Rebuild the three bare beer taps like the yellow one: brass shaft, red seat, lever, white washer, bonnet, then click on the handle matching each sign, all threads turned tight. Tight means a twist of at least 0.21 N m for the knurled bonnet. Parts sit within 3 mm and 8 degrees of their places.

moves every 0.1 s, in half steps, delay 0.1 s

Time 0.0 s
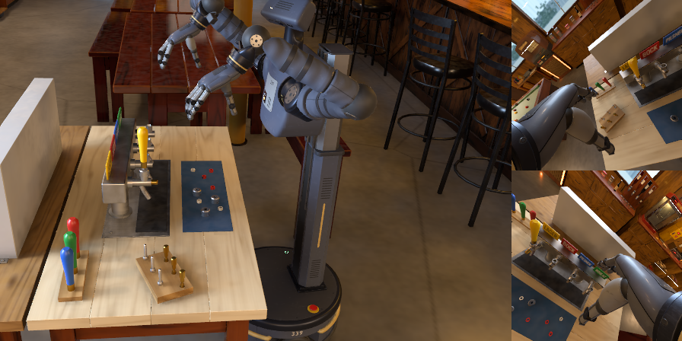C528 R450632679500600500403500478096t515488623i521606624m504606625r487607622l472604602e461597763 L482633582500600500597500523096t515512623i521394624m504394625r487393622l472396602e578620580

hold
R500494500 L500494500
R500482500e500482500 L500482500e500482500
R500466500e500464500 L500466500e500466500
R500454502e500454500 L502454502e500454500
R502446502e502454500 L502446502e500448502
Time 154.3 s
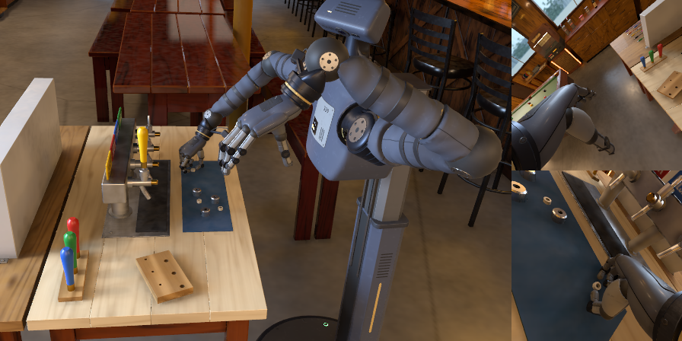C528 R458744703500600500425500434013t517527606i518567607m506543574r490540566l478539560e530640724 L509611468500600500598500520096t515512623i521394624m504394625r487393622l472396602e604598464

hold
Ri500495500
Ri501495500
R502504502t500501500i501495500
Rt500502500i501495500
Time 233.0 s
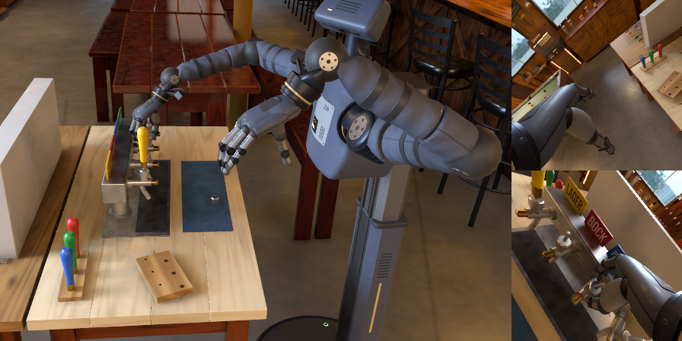C528 R422696671500600500419500441037t515521624i524573625m506573626r490540566l478539560e511628716 L509611468500600500598500520096t515512623i521394624m504394625r487393622l472396602e604598463

hold
hold
hold
R502500500
R504498500
hold
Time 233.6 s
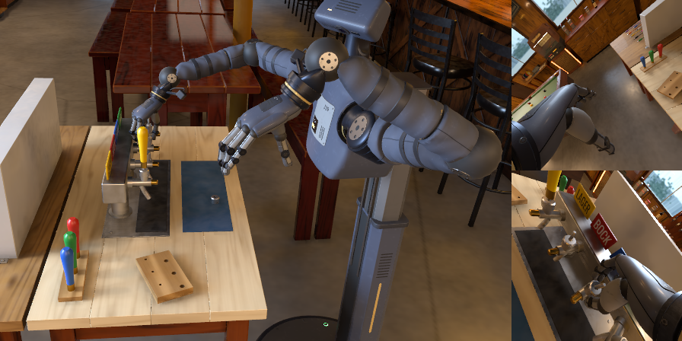C528 R422696671500600500423500436037t515521624i524573625m506573626r490540566l478539560e511628715 L509611468500600500598500520096t515512623i521394624m504394625r487393622l472396602e604598463

hold
hold
Ri500499500m500499500
Rt500504500i500495500m500494500
hold
Rt500504500i500495500m500494500
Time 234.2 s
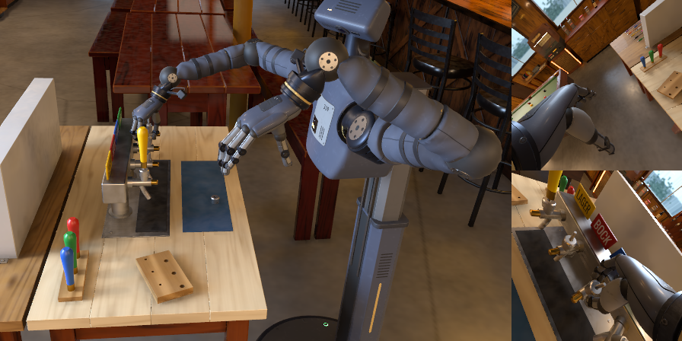C528 R422696671500600500423500436032t515523624i524570625m506569626r490540566l478539560e511628716 L509611468500600500598500520096t515512623i521394624m504394625r487393622l472396602e604598463

Rt500504500i500495500m500494500
R500500500t500499500i500495500m500494500
Ri500495500m500499499
Ri500495500m500500499
Ri500495500
Rt501507499i499497499m500496499
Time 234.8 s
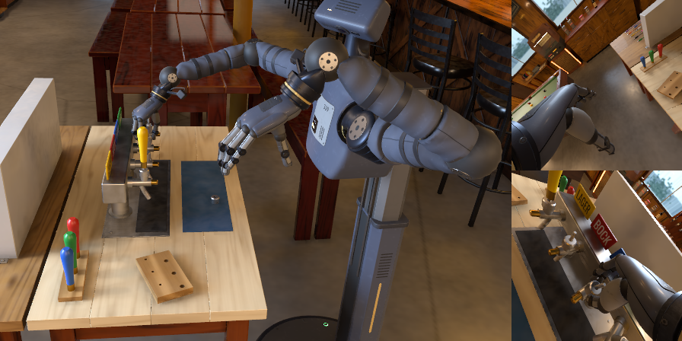C528 R422696671500600500423500436026t515523624i524562626m506565626r490540566l478539560e511628716 L509611468500600500598500520096t515512623i521394624m504394625r487393622l472396602e604598463

Rt502519496i498492497m500490497r500500497l501501498
Rt503528491i497487494m499486494
Rt502523493i498488496m499488495r500500497l501500497
R500500500500512500500i498489496m499489495r500500497l501500497
R500500500500530500500r500500497
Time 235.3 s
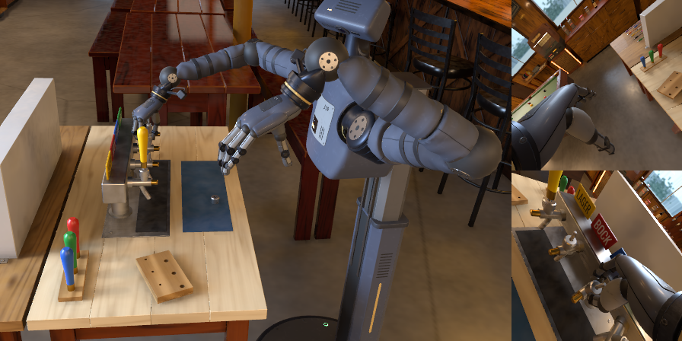C528 R422696671500600500422500437021t515526624i524561625m506563625r490540563l479539557e511628716 L509611468500600500598500520096t515512623i521394624m504394625r487393622l472396602e604598463

R500500502500542500500r500500497l500500498
R498500502500548500500t504524492i498488495m500487494r500500497l500500498
R498500504500550500500t507527491i498487495m500485494l500500498e500488502
R498500504500548500500t509530489i498486495m499483493r500501497l500501498
R498498504500536500500t512530489l500501498
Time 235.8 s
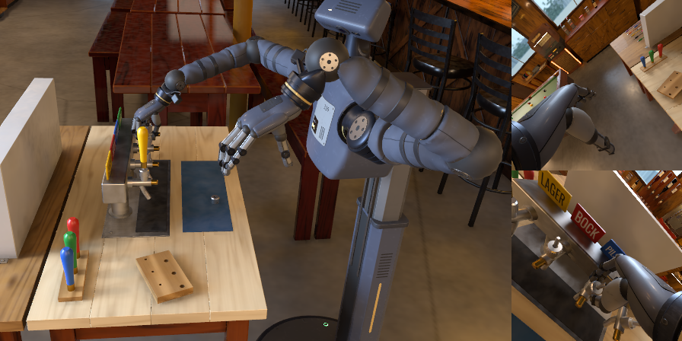C528 R422696670500600500404500471020t508526623i524559624m507564625r490540559l479539553e512626717 L509611468500600500598500520096t515512623i521394624m504394625r487393622l472396602e604598463

R499498506500520500500t514530489i497488496m498483492
Rt516530489m499482492r499501499l500501499
hold
R500500502500500500500
Ri497489495m499481491r500501499l500501499
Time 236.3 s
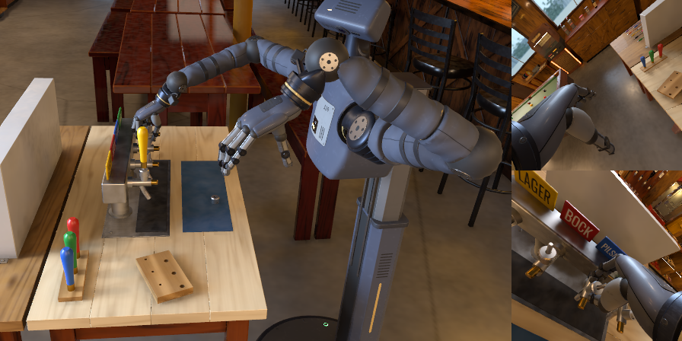C528 R422696670500600500402500482019t513527624i524558625m506565626r490541557l478541552e512626716 L509611468500600500598500520096t515512623i521394624m504394625r487393622l472396602e604598463

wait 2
R500500504
Rt505517496i499494498m500489496
Rt500502500i500499500m500499500
Rt500499500i500501500m500501500
Rt500498500i500503500m500502500
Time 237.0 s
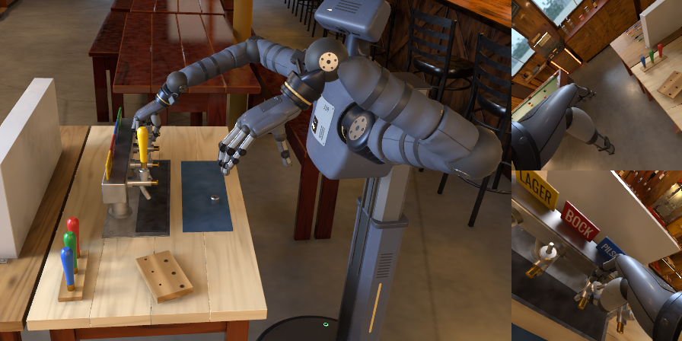C528 R422696670500600500402499482021t513526624i524559625m506566626r490542556l478542551e512626716 L509611468500600500598500520096t515512623i521394624m504394625r487393622l472396602e604598463

Rt500497500i500504500m500503500
Rt501494500i500510500m500506500r500499502l500499501
Rt501491500i500516500m500510499r500499504l500498504
Rt501494500i499514500m500507499l501497504
Ri499507500r500499507l501499505
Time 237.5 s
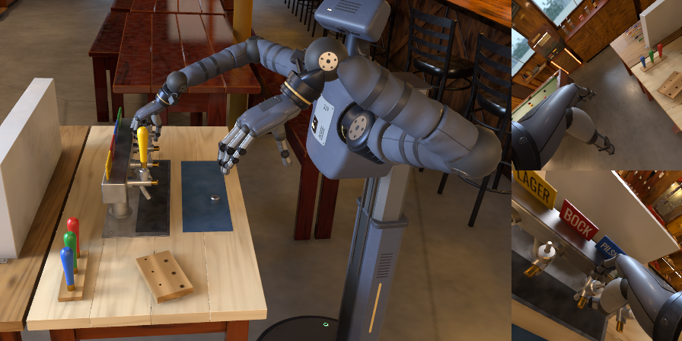C528 R422696671500600500402500482040t514518624i524573625m506574626r490541559l478540553e512626716 L509611468500600500598500520096t515512623i521394624m504394625r487393622l472396602e604598463

Rt501500500r500499505
R500488500r500499504l500500503
R500464502500502500500r500500502
R500446504r500500502l500500502
R500444502
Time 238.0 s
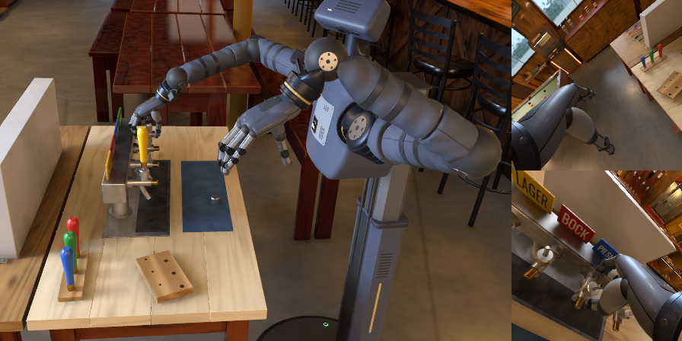C528 R422691671500600500401500483044t515517624i523577625m506576625r490540565l478539558e513625717 L509611468500600500598500520096t515512623i521394624m504394625r487393622l472396602e604598463

R500454500l501500501
R500478500
hold
hold
hold
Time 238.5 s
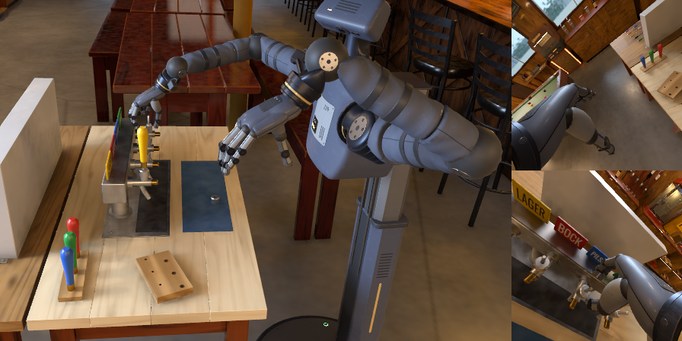C528 R422684671500600500401500483044t515517624i523577625m506576625r490540566l479539559e514624718 L509611468500600500598500520096t515512623i521394624m504394625r487393622l472396602e604598463

hold
Re500510502
Re502524500 Le500500500
Re504530500
Re504528500
Re504528500
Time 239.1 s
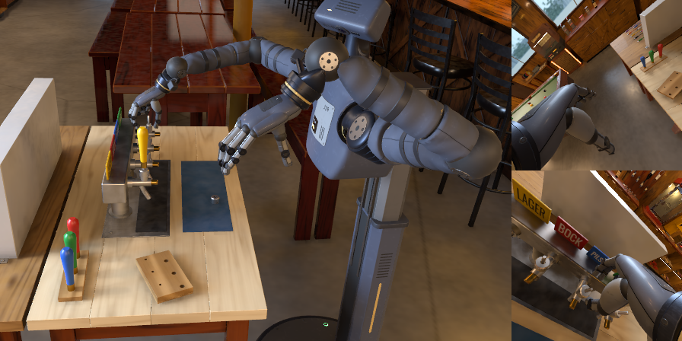C528 R422684671500600500401500483044t515517624i523577625m506576625r490540566l479539559e514628718 L509610468500600500598500520096t515512623i521394624m504394625r487393622l472396602e604598463

Re500526498
Re500524498
Re502526498
Re500530496
Re502532496
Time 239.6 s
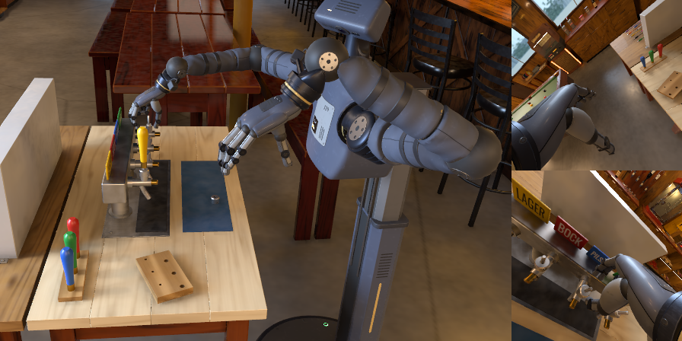C528 R422684671500600500401500483044t515517624i523577625m506576625r490540566l479539559e515635718 L509611468500600500598500520096t515512623i521394624m504394625r487393622l472396602e604598463

Re501534494
Re503534494
Re501534492
Re497538488
Re499544486
